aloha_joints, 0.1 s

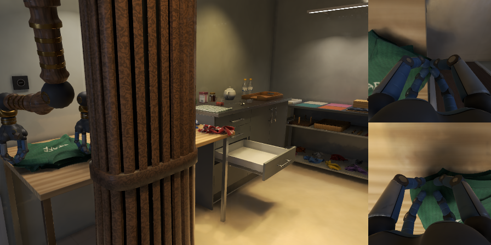R joints -16 3 -3 83 0 -86 -27, 537 -88 852, 0 0 -100, 70 72 0, 35, tips 0 -28 179, 28 0 179, 0 27 179, -27 0 179. L joints -56 13 70 83 -12 -87 -58, 580 259 869, 0 1 -100, -71 70 0, 7, tips 0 14 174, 12 1 173, 0 -13 173, -13 0 173. Torso joints 669. Base. Camera -809 517 1319, 69 -69 -22, -71 -70 0
[-0.977, 0.219, 1.227, 1.448, -0.210, -1.517, -1.009, 0.04, 0.000, 0.014, 0.174, 0.012, 0.001, 0.173, 0.000, -0.013, 0.173, -0.013, 0.000, 0.173, -0.280, 0.061, -0.049, 1.448, 0.002, -1.504, -0.469, 0.18, 0.000, -0.028, 0.179, 0.028, 0.000, 0.179, 0.000, 0.027, 0.179, -0.027, 0.000, 0.179, 0.669, 0.000, 0.000, 0.000]

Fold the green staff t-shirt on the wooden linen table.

[-0.976, 0.219, 1.227, 1.448, -0.211, -1.518, -1.009, 0.00, 0.000, -0.007, 0.159, -0.018, 0.000, 0.148, 0.000, 0.018, 0.148, 0.018, 0.000, 0.148, -0.280, 0.061, -0.049, 1.440, 0.002, -1.497, -0.469, 0.19, 0.000, -0.028, 0.179, 0.028, 0.000, 0.179, 0.000, 0.028, 0.179, -0.028, 0.000, 0.179, 0.669, 0.000, 0.000, 0.000]
